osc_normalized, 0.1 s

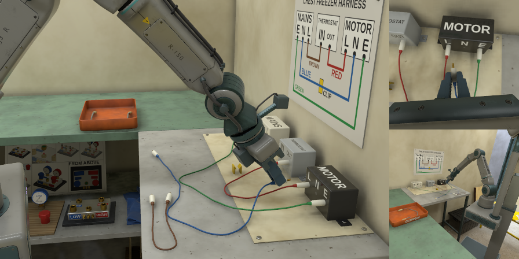R 661 -166 73, 55 -2 -83, -4 -100 0, 10. Camera 206 -810 444, 36 87 -33, 92 -39 0

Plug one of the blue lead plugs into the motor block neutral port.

[0.061, -0.029, -0.048, 0.005, -0.001, -0.094, 1.00]
